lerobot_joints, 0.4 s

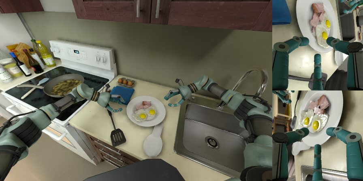R joints 58 59 -65 60 -73 94 -124, 531 -363 145, 13 83 -55, -8 -54 -84, 43, tips 0 -30 146, 26 15 147, -26 15 147. L joints 70 19 -79 62 -74 69 -94, 576 -54 146, -12 -83 -54, -7 -54 84, 44, tips 0 30 147, 25 -15 146, -26 -15 147. Torso joints 466. Base. Head -15 40. Camera 109 -25 652, 74 -20 -65, -27 -96 0
{"right_j1.pos": 58.3, "right_j2.pos": 59.5, "right_j3.pos": -64.8, "right_j4.pos": 59.8, "right_j5.pos": -72.7, "right_j6.pos": 94.5, "right_j7.pos": -123.5, "right_grip.pos": 31, "right_thumb_x.pos": 0.0, "right_thumb_y.pos": -29.7, "right_thumb_z.pos": 146.5, "right_index_x.pos": 25.8, "right_index_y.pos": 14.8, "right_index_z.pos": 146.7, "right_middle_x.pos": -25.8, "right_middle_y.pos": 14.9, "right_middle_z.pos": 146.6, "left_j1.pos": 69.5, "left_j2.pos": 18.9, "left_j3.pos": -78.7, "left_j4.pos": 61.9, "left_j5.pos": -73.6, "left_j6.pos": 69.0, "left_j7.pos": -93.8, "left_grip.pos": 31, "left_thumb_x.pos": 0.0, "left_thumb_y.pos": 30.2, "left_thumb_z.pos": 147.0, "left_index_x.pos": 25.4, "left_index_y.pos": -14.9, "left_index_z.pos": 146.1, "left_middle_x.pos": -26.0, "left_middle_y.pos": -14.9, "left_middle_z.pos": 146.7, "t1.pos": 466.3, "forward.pos": 0.0, "left.pos": 0.0, "turn_left.pos": 0.0, "pan.pos": -15.5, "tilt.pos": 40.0}

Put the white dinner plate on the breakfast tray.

{"right_j1.pos": 54.5, "right_j2.pos": 55.3, "right_j3.pos": -65.3, "right_j4.pos": 53.5, "right_j5.pos": -72.3, "right_j6.pos": 93.9, "right_j7.pos": -129.7, "right_grip.pos": 31, "right_thumb_x.pos": 0.0, "right_thumb_y.pos": -30.0, "right_thumb_z.pos": 146.5, "right_index_x.pos": 25.4, "right_index_y.pos": 14.4, "right_index_z.pos": 146.6, "right_middle_x.pos": -26.4, "right_middle_y.pos": 15.0, "right_middle_z.pos": 146.5, "left_j1.pos": 65.0, "left_j2.pos": 14.8, "left_j3.pos": -79.0, "left_j4.pos": 56.6, "left_j5.pos": -73.8, "left_j6.pos": 66.5, "left_j7.pos": -97.7, "left_grip.pos": 31, "left_thumb_x.pos": 0.0, "left_thumb_y.pos": 30.1, "left_thumb_z.pos": 147.2, "left_index_x.pos": 25.7, "left_index_y.pos": -15.0, "left_index_z.pos": 146.2, "left_middle_x.pos": -26.0, "left_middle_y.pos": -14.9, "left_middle_z.pos": 146.4, "t1.pos": 466.3, "forward.pos": 0.0, "left.pos": 0.2, "turn_left.pos": 0.0, "pan.pos": -15.5, "tilt.pos": 39.9}
